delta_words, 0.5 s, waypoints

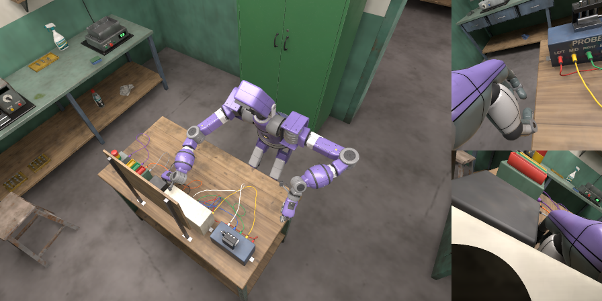R -505 1575 892, -18 98 4, -75 -16 64, 2, tips 16 34 106, 18 60 107, 7 43 70, -10 41 63. L 193 1484 608, -24 97 5, 21 0 98, 9, tips 17 -30 107, 18 -64 108, 6 -44 74, -10 -41 66. Base. Camera 2427, -6 81 58, 100 8 0

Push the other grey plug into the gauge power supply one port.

R right 15 up 27 away 13 tipaway 0 open 6t502496500i499504500m499500505r500499503 L right 0 close 1t500500500i500500500m500500500r500500500 B500500500
